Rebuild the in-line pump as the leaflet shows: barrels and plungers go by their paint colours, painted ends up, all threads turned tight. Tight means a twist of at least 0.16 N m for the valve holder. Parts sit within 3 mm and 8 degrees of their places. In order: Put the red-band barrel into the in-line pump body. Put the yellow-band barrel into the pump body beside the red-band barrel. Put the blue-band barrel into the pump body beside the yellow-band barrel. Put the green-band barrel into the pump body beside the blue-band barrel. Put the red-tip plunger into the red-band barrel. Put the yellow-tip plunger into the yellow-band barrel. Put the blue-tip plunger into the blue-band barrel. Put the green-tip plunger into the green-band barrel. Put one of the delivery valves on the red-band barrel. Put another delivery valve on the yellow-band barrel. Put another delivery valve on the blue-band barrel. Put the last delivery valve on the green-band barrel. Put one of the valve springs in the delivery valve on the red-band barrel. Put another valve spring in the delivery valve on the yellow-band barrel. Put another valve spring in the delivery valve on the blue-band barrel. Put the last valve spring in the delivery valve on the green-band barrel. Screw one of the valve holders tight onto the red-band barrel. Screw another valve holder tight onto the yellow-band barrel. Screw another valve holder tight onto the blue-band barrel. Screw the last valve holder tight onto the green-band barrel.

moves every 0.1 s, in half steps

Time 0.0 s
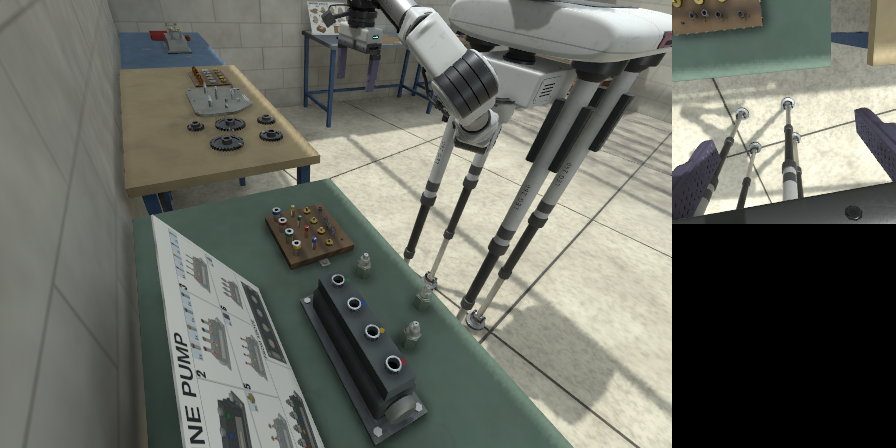C540 R516560465500600500442500581110e559538394

R500500500500500500460
R497504495500500500460
R491512488500500500460
R478528472500496500460
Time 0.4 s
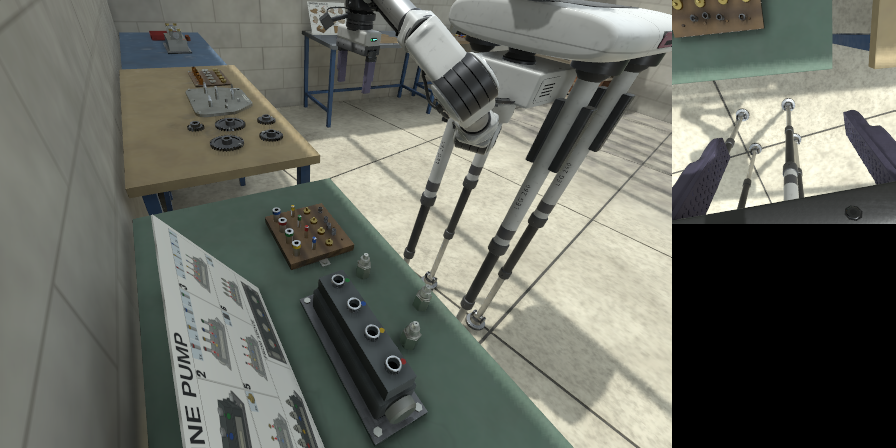C540 R515562463500600500442500581086e559539393

R467546457500488500460
R457560445500482500460
R451566437500480500471
R450570433500478500500
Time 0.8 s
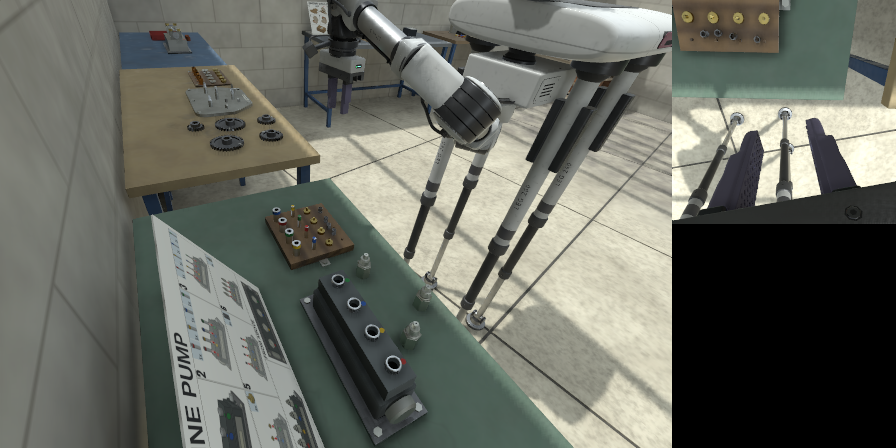C540 R505575451500600500431500573036e560547388

R449572435500478500500
R449572435500478500500
R449572435500478500500
R449572435500476502500
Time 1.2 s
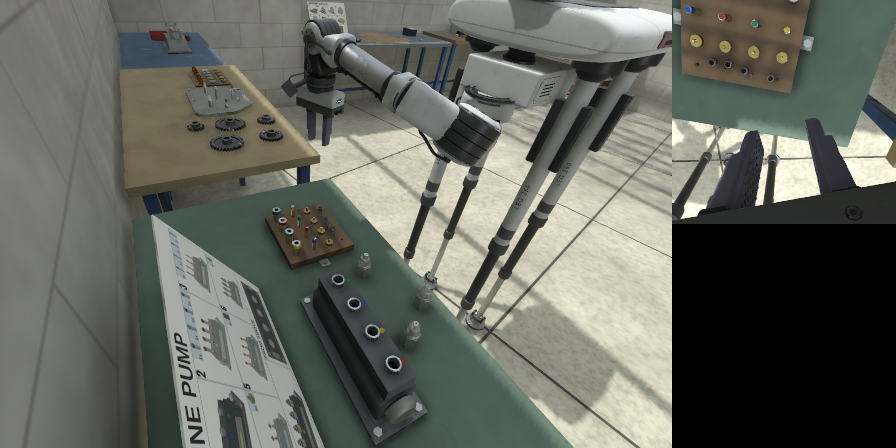C540 R494591436500600501420500560036e562556383

R451574437498476502500
R452576440498478500500
R452576440500478500500
R454578442500478502500
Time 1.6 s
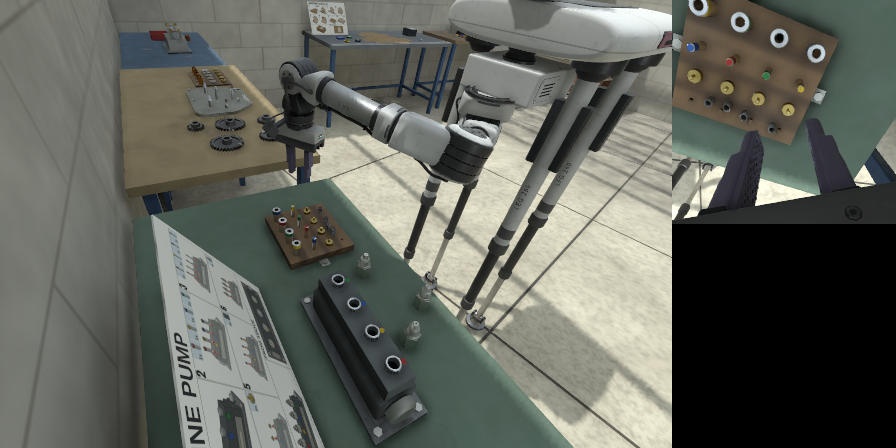C540 R483608422500600500411500545036e561564381

R457578447500480502500
R465572457500482500500
R475562468500488500500
R484548480500494502500
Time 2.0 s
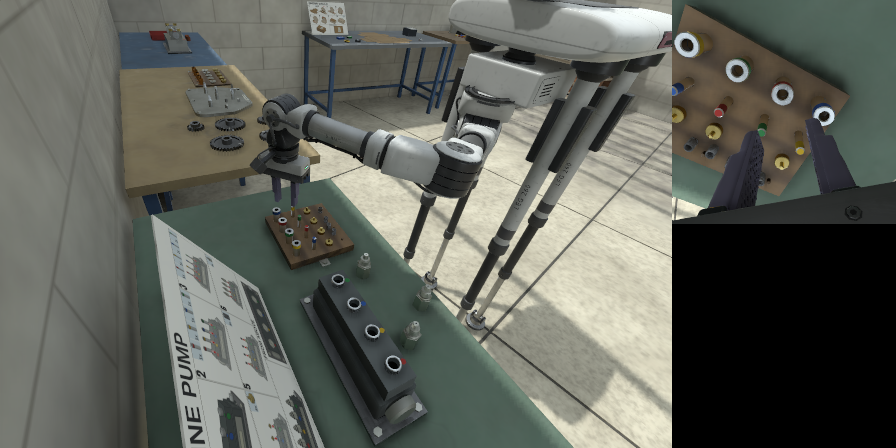C540 R476623413501600501406500534036e559572380

R494532492
R498516498
hold
hold
R500502500
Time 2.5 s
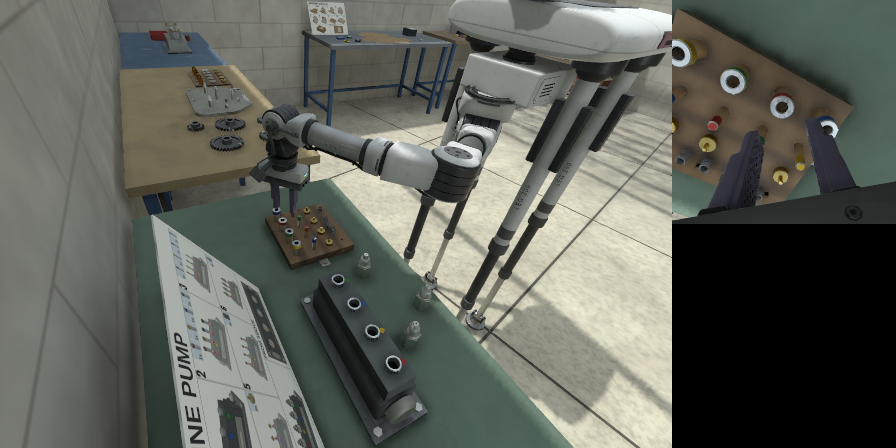C540 R476626413500600500406500534036e559574380

R497510497
R495520493
R494530488
R495538487498498500500
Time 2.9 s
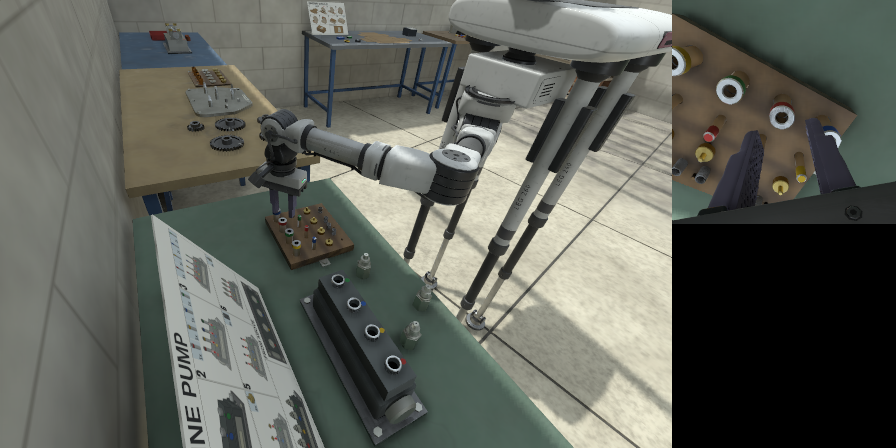C540 R475630411500600500406500534036e559576380

R496532491
R498522498
R500510500
hold
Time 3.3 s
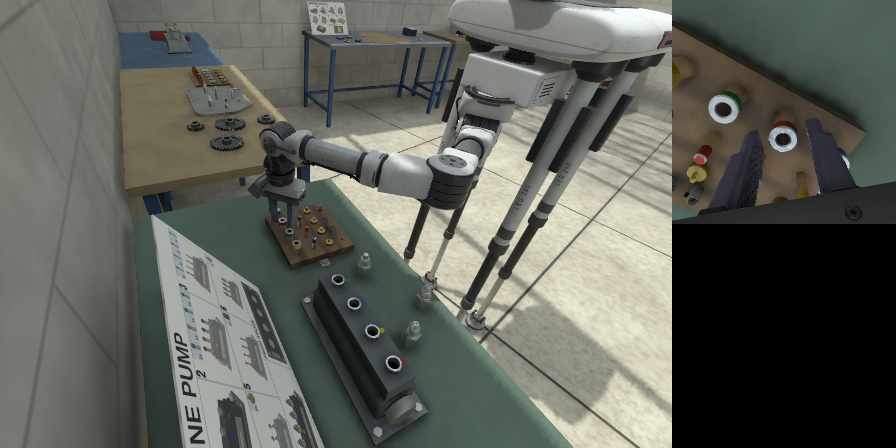C540 R475635410500600499406500533036e558578380

hold
R500500500500500500477
hold
hold
hold
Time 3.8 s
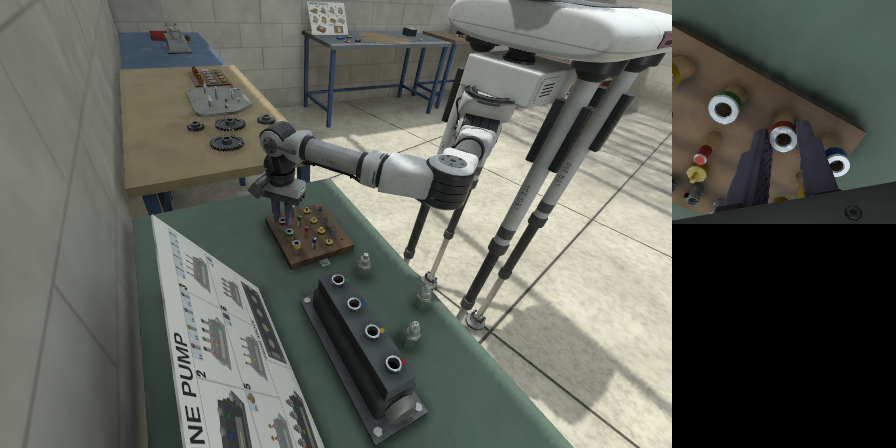C540 R475635410500600499406500533021e559578380

hold
hold
R500492500
R500480500
R500458498
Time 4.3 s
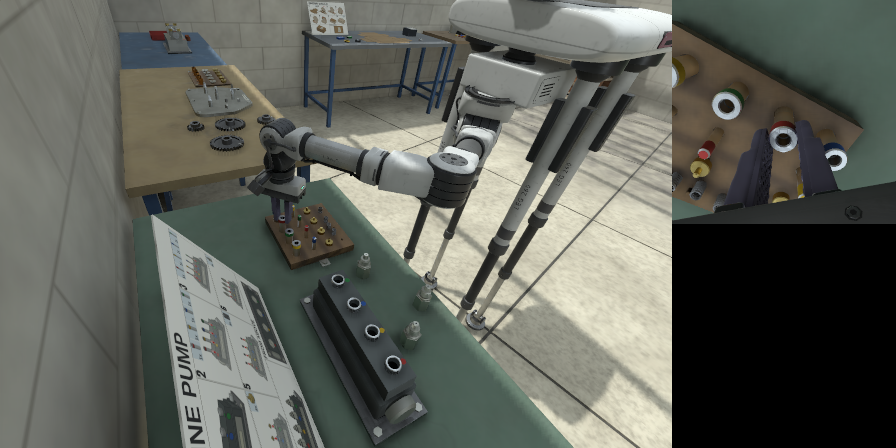C540 R475632410500600499406500533021e559577380

R504434493
R511416480
R521410462
R529416443
